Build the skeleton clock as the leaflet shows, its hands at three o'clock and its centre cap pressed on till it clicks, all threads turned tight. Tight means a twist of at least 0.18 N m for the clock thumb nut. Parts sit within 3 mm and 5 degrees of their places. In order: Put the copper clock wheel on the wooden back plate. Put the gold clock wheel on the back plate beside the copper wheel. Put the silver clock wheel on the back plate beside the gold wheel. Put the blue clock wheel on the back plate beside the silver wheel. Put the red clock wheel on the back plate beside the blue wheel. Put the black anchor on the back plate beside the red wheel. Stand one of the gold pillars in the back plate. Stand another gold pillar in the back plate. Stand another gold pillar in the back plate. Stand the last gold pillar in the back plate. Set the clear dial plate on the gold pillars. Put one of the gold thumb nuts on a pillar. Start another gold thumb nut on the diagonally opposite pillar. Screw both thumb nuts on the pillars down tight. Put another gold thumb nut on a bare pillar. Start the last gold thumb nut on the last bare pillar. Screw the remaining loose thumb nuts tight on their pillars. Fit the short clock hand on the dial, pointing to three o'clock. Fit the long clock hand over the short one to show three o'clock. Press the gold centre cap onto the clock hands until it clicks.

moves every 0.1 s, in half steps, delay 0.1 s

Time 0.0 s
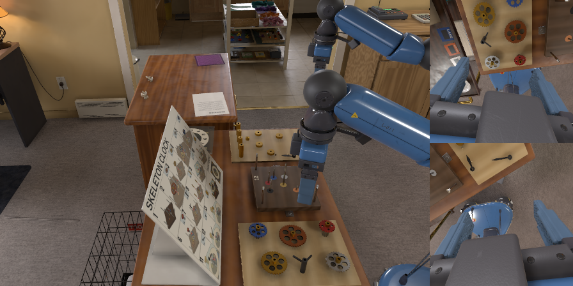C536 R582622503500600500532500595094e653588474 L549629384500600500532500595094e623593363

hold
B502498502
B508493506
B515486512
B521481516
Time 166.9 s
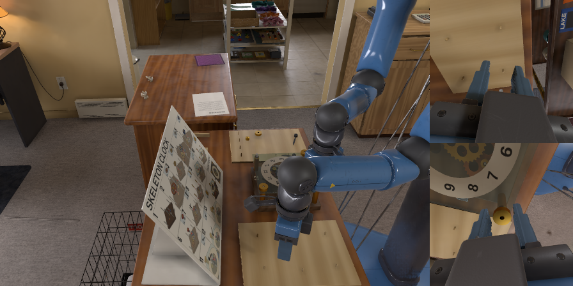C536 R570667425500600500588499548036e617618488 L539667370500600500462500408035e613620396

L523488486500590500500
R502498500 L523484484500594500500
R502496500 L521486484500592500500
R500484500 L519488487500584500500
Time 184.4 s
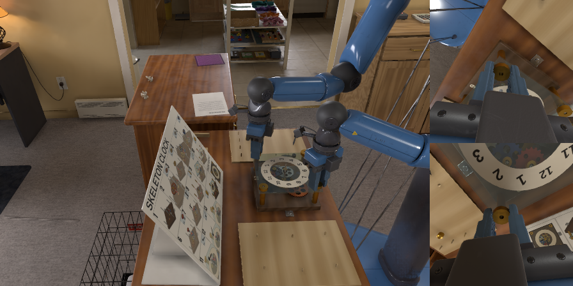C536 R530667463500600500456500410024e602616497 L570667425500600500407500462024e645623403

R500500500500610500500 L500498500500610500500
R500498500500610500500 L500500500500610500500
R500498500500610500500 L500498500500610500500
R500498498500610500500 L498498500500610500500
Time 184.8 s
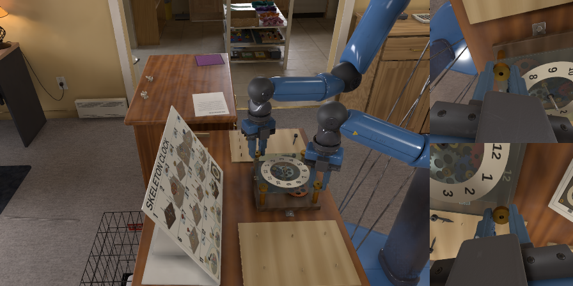C536 R530667463500600500404500474024e602616497 L570667425500600500410500544024e646623403

R500500498500610500500 L498498500500610500500
R498500498500608500500 L498498500500608500500
R498498498500608498500 L498498500502610500500
R498498500500610500500 L498500500502610500500
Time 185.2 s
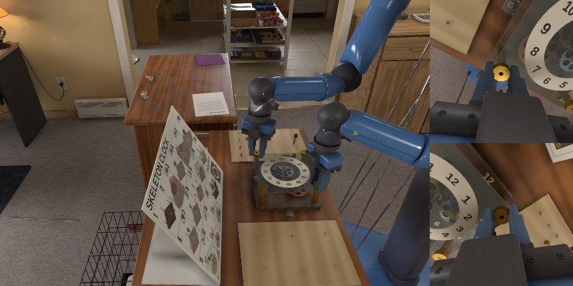C536 R530667463500600500416500555024e602616497 L571667425500600500474500596024e646623403

R498498500500610500500 L498498502500608500500
R498498500500610500500 L498498502500610500500
R498500500500610500500 L498498502502610500500
R496500500500610500500 L498498502502610500500
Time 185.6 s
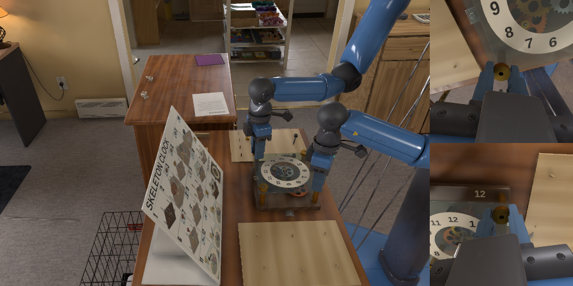C536 R531667463500600500485500599024e602616497 L571667425500600500555500584024e646623403

R496500500500610500500 L498498502500610500500
R496498500500610500500 L498500502500610500500
R498498502500610500500 L498498504502610500500
R498498502500610500500 L500498504502610500500
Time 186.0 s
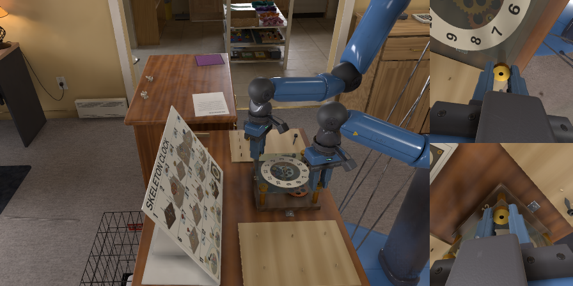C536 R530667463500600500564500577024e602616497 L570667425500600500599500515024e646623403

R498500502500610500500 L500498504500610500500
R498500502500610500500 L500498504500610500500
R498500502500610500500 L500498504502610500500
R498498502500610500500 L500500502502610500500
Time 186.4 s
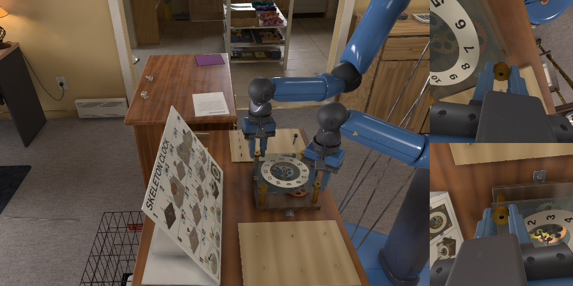C536 R530667463500600500600500502024e602616497 L570667425500600500576500436024e646623403

R500498502500610500500 L502498502500610500500
R500498502500608500500 L502498502500608500500
R500498502500580498500 L502498502500580500500
R500498502500536498500 L502498502500536500500
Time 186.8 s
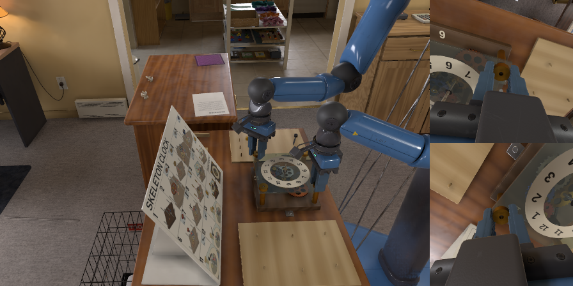C536 R530667463500600500571500429024e602616497 L570667425500600500506500400024e646623403

R500498502500508500500
hold
R500498502500500500511 L502498502500500500511
hold
hold
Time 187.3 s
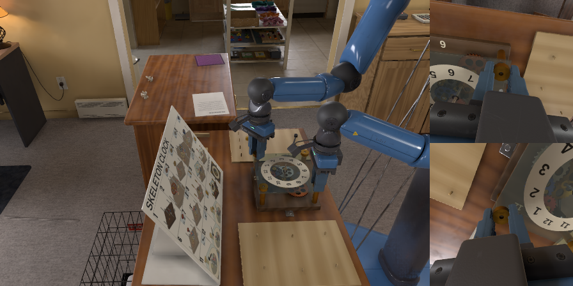C536 R530667463500600500564500423024e602616497 L570667425500600500497500400024e646623403

hold
hold
hold
L500500498500498498500
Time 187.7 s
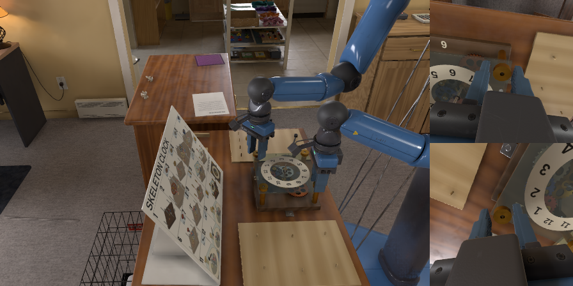C536 R530667463500600500564500423035e602616497 L570667426500600500497500400035e646623403

R502500500500470500500 L500500498500470498500
R502500500500424500500 L500500500500426500500
R500500500500398500500 L500500502500398500500
R500500500500392500500 L500500500500390500500
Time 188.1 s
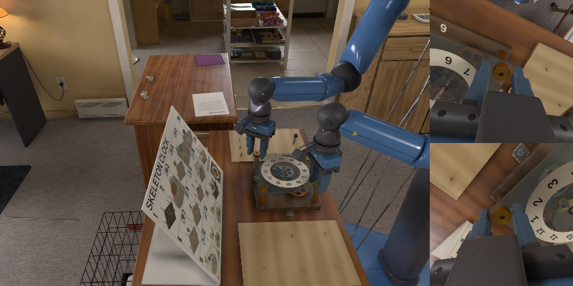C536 R530667463500600500588500453035e602616497 L570667425500600500534500406035e645623403

R500500500500390500500 L500500500500390500500
R500500500500390500500 L500498500500392500500
R500500500500390500500 L500498500500390500500
R502500500500390500500 L500500500500390500500
